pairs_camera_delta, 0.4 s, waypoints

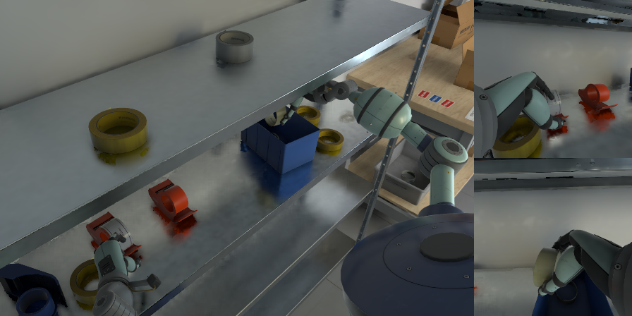R 121 -151 1298, -67 64 37, -44 -75 49, 79, tips 16 -2 125, 23 92 126, 6 92 126, -10 43 56. L -255 219 988, 13 11 99, 61 78 -16, 29, tips 15 -16 125, 15 -77 126, 6 -44 74, -10 -40 66. Camera 887, 3 -78 -63

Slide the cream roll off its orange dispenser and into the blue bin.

R: position x=+15 y=-10 z=+11 rotation rx=+0.0 ry=+0.3 rz=+0.2 grip=-14 thumb thumb_x=+1 thumb_y=+24 thumb_z=+1 index index_x=-1 index_y=-13 index_z=+1 middle middle_x=+0 middle_y=-12 middle_z=-1 ring ring_x=+0 ring_y=-1 ring_z=+1 | L: position x=-58 y=+12 z=+3 rotation rx=+0.0 ry=-0.8 rz=-0.6 grip=+1 thumb thumb_x=+0 thumb_y=+1 thumb_z=+0 index index_x=+0 index_y=+0 index_z=+0 middle middle_x=+0 middle_y=+0 middle_z=+0 ring ring_x=+0 ring_y=+0 ring_z=+0
